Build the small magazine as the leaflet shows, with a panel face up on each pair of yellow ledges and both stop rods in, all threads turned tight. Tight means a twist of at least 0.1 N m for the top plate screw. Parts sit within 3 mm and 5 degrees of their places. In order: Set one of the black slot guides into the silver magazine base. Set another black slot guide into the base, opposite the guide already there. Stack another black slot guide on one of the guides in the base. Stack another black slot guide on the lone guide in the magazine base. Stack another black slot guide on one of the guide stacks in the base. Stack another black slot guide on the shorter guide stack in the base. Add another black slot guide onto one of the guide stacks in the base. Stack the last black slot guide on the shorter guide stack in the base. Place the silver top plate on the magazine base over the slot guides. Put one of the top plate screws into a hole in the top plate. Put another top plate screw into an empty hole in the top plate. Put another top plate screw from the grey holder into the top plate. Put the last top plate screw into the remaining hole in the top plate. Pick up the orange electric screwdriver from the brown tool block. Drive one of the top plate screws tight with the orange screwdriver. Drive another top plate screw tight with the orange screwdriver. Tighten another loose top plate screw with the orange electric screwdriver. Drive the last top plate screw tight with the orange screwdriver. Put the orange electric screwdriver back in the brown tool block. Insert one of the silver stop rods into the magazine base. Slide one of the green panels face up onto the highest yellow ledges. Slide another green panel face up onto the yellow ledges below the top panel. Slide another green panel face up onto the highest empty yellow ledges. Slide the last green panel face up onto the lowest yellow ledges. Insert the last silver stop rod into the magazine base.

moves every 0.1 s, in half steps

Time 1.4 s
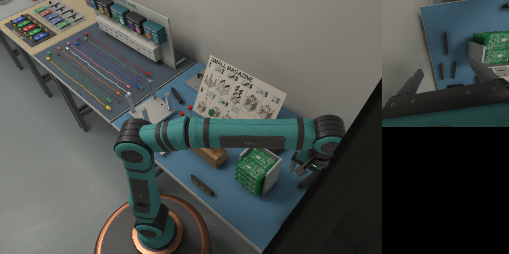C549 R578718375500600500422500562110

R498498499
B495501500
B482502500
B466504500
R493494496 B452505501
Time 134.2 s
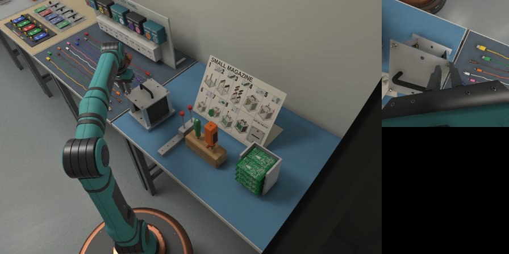C549 R404741519500600500403500523021

R562458453506438490500
R574462443507426488500
R574472443507428488500
R565486450503430489500
R559498456502428485500
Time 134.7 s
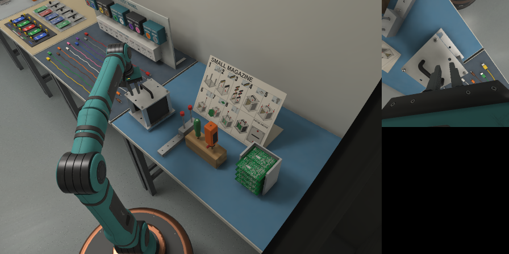C549 R419735508507600506405508471021

R557508456500422484500
R560516453501416481500
R562522455501410479500
R564526454501408479500
R562526453498408476500
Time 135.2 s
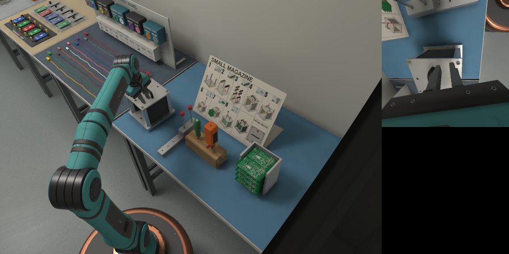C549 R430739500514598513437519425021

R564526452495410474500
R562526453493412473500
R564528454492412471500
R559530456492416471500
R555530459493422473500
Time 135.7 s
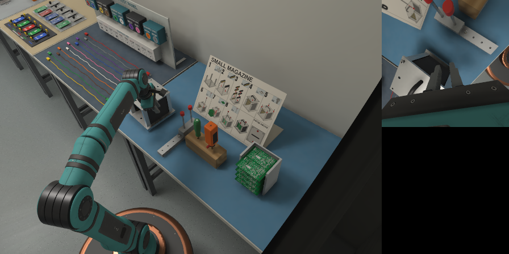C549 R444746490522595521505521402021

R551532460491432475500
R550536462492440477500
R557548456491440475500
R571566446488434472500
R572574444488434472500
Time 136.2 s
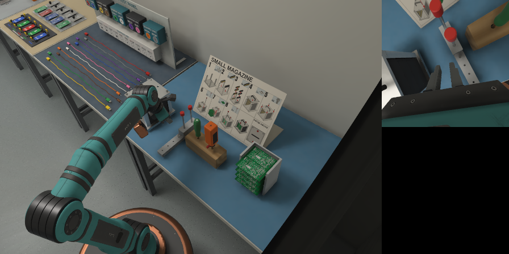C549 R457756481527592527552509415021

R561570451489442476500
R541560466493460483500
R522550482
R508538492
R501522498499500498500
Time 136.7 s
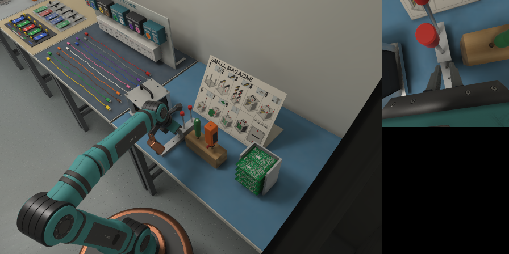C549 R464767476529591530571501429021

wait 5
R498498499
hold
hold
R498508501
R500518500
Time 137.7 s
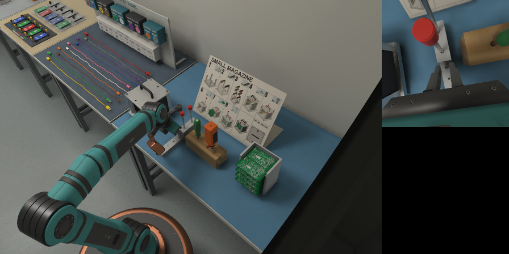C549 R464769475530591530571500429021

R500528500
R499530498
R498530499
R498528499
hold
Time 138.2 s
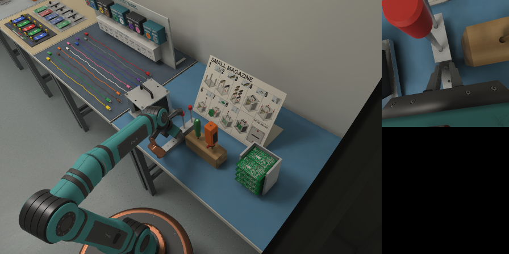C549 R464775476530591530570500429021

R499508498500500500479
hold
hold
hold
R499496498
R499486498
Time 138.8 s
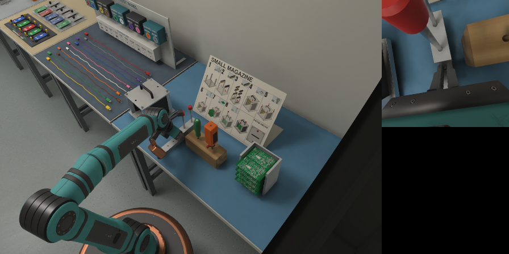C549 R464776476530591530570500429010

R499472498
R498456499
R497446503
R491434515500498500500
R487420528
